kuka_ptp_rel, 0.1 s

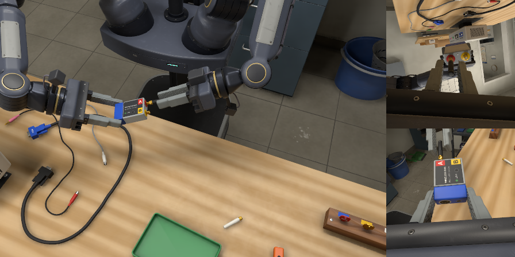R joints 9 63 40 60 12 75 84, 541 61 947, -34 85 -41, 93 37 0, 49. L joints 21 20 3 109 64 61 35, 485 160 970, 38 -87 -31, 92 31 25, 22. Torso joints 419. Camera 960 388 1605, -54 -17 -82, -32 95 1

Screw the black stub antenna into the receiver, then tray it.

R: GRIP(39.2)
L: PTP_REL {A1 -0.70, A2 0.09, A3 -0.91, A4 0.06, A5 0.43, A6 0.31, A7 9.50}
L: GRIP(19.0)
